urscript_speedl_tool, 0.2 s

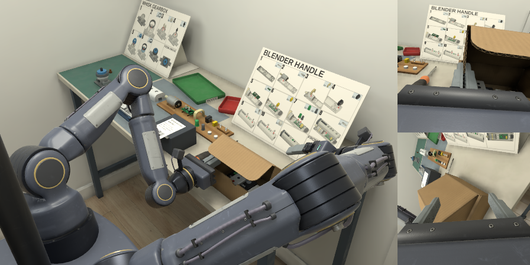R 258 608 749, -39 59 71, 73 67 -15, 96. L 47 667 867, 75 -5 65, 65 -4 -76, 3. Base. Camera 766, -2 56 83, 100 3 0

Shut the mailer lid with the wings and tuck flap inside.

speedl(in_tool([0.076, -0.083, 0.196, 0.26, -0.28, -0.15]), a=5) # right
rq_move(32) # right
speedl(in_tool([0.000, 0.000, 0.000, 0.00, 0.00, 0.00]), a=5) # left
rq_move(247) # left
set_base([0.000, 0.000, 0.00])
